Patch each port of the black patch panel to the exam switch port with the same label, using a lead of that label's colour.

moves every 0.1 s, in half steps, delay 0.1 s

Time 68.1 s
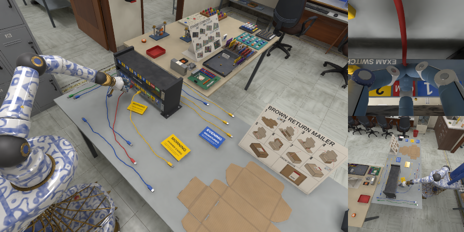C550 R441715487547570553458465584000t500492645i507504645m496503643e369619406

R516502518t500517490i476487482m520488484
R516500518
R515506517t500517490i477488482m519489485
R515506517t500513493i481491487m514492490
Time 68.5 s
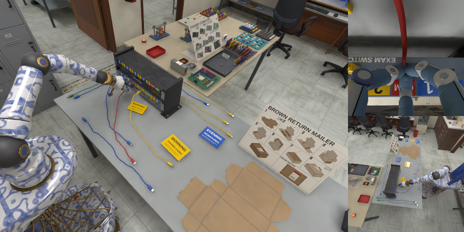C550 R442714488547571553458465584000t500491645i508502645m496502643e375618405

R515506517t500509496i486494492m509495495
Rt500505498i491497496m504498498
Rt500503499i494499497m501500499
hold
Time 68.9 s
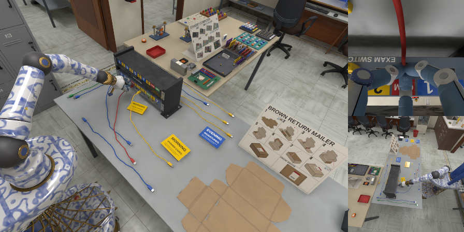C550 R442714488547571553458465584000t500490645i508502645m496502644e377617405

R510506511t500501499i497501498m499501500
R505506504t500495501i503505500m493505502
R493504495t500492502i507507502m489507503
R481498481502498499500t500490502i509507502m490506502e423520504
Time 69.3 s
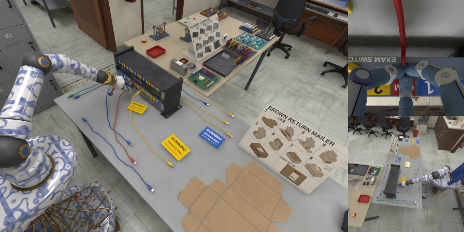C550 R442714488547571553458465584001t500490644i508503645m494504644e375618405

R468484465500490500500t500491502e403516496
R459468456500480500500t500497500i503502500
R458458450498470501500
R455454444498462501500t500501500
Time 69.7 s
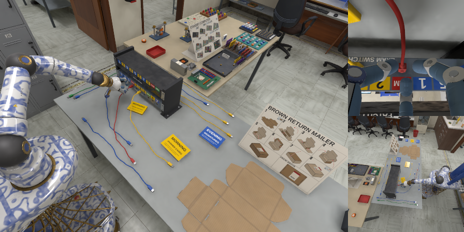C550 R436711482543571557452465580022t500480647i517510647m484509646e357620404

R446464436498454501500t500501500
R437480427498448501500e468476478
R430502417496444500500e476486485
R422516407496440500500e489490492
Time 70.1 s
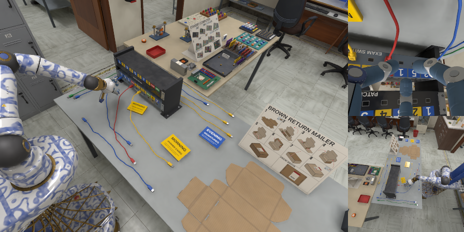C550 R424703468522571567429465561022t500481647i516510646m484510646e348614399

R419522405496438502500e496494497
R417524406495438503500e503500501
R417524406494436501500e506504503
R417526406494436501500e506510508
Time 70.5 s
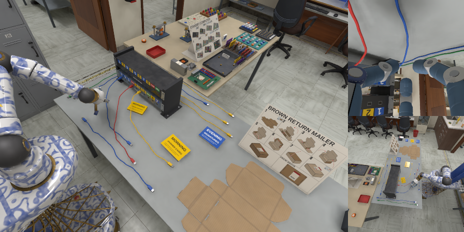C550 R405707449492573568409467526022t500481647i516510646m484510646e345613398

R422532412496438500500e506520512
R431538423496440500500e507532517
R454548447496448500500e510544524
R475552470496458500500e518552527
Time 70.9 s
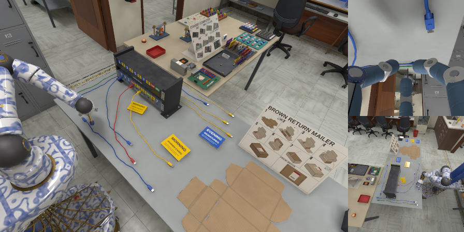C550 R388713430465575556406468484022t500481647i516510646m484510646e345617399

R489544488496472502500
R498528496498484501500
R499512498
R500504500
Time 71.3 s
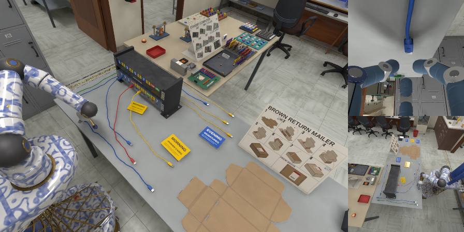C550 R384722426454576545412468465022t500481647i516510646m484510646e349625404

hold
hold
R496508502500498500500
R489516506499496498500
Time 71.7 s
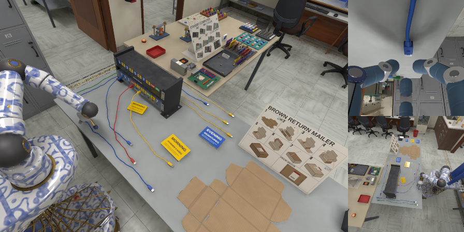C550 R384723426453576545412468464022t500481647i516510646m484510646e349626404

R486524507499496498500
R485528506
R492528502500498500500
R498524501
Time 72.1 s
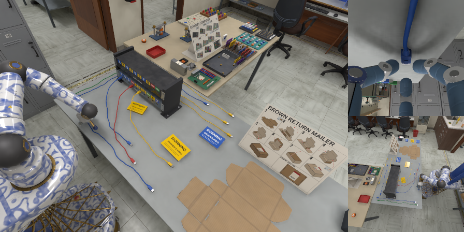C550 R381728427453577543413468462022t500481647i516510646m484510646e348629404

R500518500e497518504
R500512500
hold
Rt500502501i497497500m504498500
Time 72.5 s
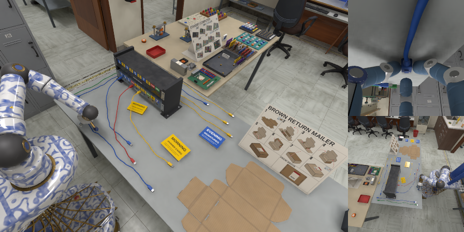C550 R382731427453577544413468462019t500484645i515510646m484510646e348632405

Ri498497501
Ri498497501m504498500
Rt500496501i503500500m504497500
Rm504497500
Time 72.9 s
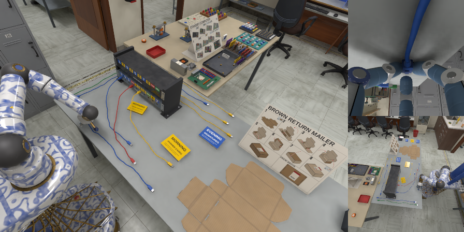C550 R382731427453577544413469462014t500486645i513510647m487508646e348632405

Rm504497500
Rt500496502m504497500
Rm504498500
Rm501500500
Rt500502499i494495497m508496495
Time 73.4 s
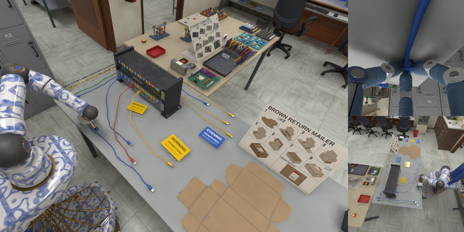C550 R382731427453577544413468462012t500485645i514510646m492505647e348632405

Ri495495498m507496496
hold
R499498498t500503500i495496498m506497497
R499488498t500504499i494495497m507496496
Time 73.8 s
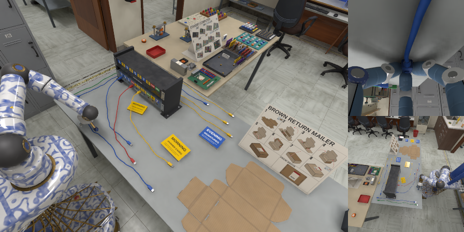C550 R382731427453577544413468462009t500486644i513509645m493503646e348632405

R500476500
R500466500t500507497i492494496m507496496
R500462500t500508496i491493495m508495495
R500464500t500509496i490493494m509495495e488476490
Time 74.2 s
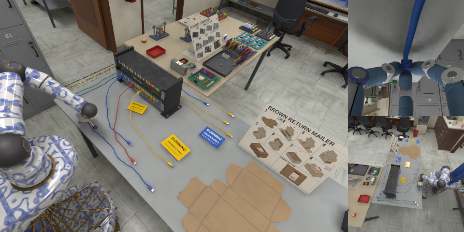C550 R382726427453577543413468462007t500486645i513508645m495503645e347628404

R500474500i489492494m510494494
Rt500510495i488491493m510494493
hold
hold
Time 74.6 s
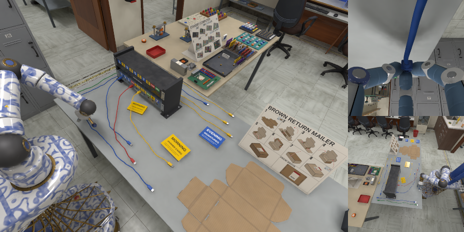C550 R382721427453577543413468462006t500487645i512508645m495502645e346624402

R497488504500504500500
R492478511500510500500
R480472531501516502500
R466472556503522501500e458466468
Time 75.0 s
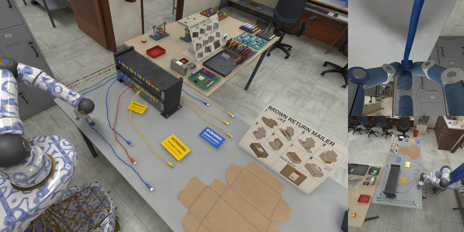C550 R380718429455577546411468466006t500487645i512508645m496502645e344622401

R451482584503528501500i489490493m509494494e444472462
R441492603503532501500t501512494i487489491m511492492e441482461
R438496609503534501500t501513493i485488490m513491491e447490462
R436496610504534500500t501515492i483487488m515490489e450496465
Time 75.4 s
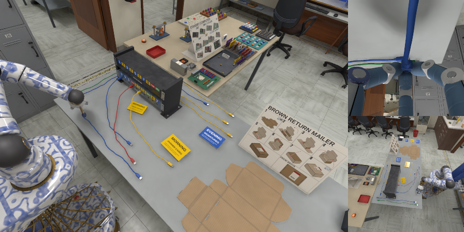C550 R370715449465576555407467485006t500487645i512508645m496502645e334616394

R434498611504534500500t501515492m514490489e458504472
R435498613504534498500t501515492e467510479
R433500614504534498500t501515492i484487489e473516487
R436498610504534500500e483520498
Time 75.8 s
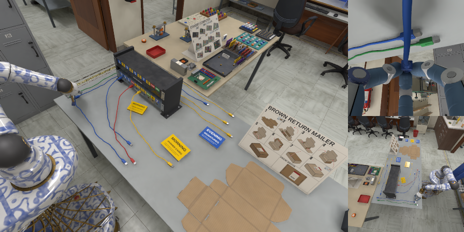C550 R356715473480575563406468507005t500487645i512508645m496502645e326616388

R438498607504534500500e497520508
R446500605504534498500e515520519
R480496578504534498500
R518488552506532499500
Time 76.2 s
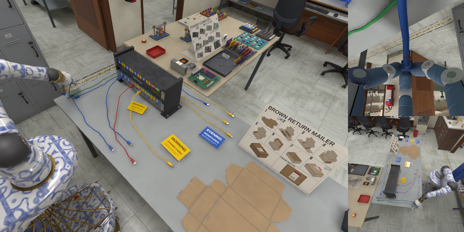C550 R345715496496573568410468530005t500487645i512508645m496502645e326620390

R565484516506532499500
R598484489504532498500t501510494i490489493m506494495e511488503
R615482474502532499500t501511494e508484498
R618478470502532499500t501512494i489488493m507493495e511484499
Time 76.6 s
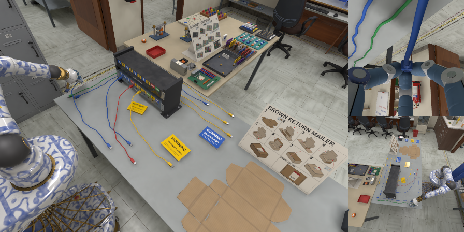C550 R361712498513571569419467549005t500487645i512508645m496502645e331619393

R621476468501534497500t501512494e520480503
R619474469503534496500t501513493i487487491m510493493e531476507
R619476469503532496500t501512494i489488492m507494495e539474509
R619480469501532497500t501511494i490489493m506495496e545478513
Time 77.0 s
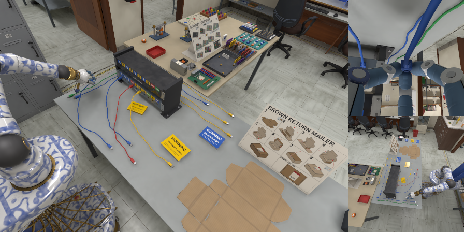C550 R387706491531570565434467567006t500487645i512508645m496501646e335614393

R620488471502532499500t501512494i489488492m507494495e550484517
R620496471501532497500t501512494i490489493m506495496e556490520
R610504481501528497500t501512494m505495496e558500524
R595514496501522497500t501512494
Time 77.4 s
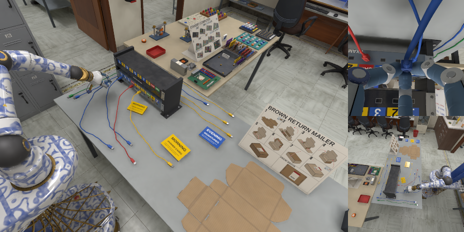C550 R414704485546568556450467580006t500487645i512508645m495501646e345611397

R575530515502514499500t501513493i488488491m506495495
R561540531t501512493i489489492m505495496
R545536538500502500500t501513493i488488492m506495496
R533526533t501514492i487487490m508493494
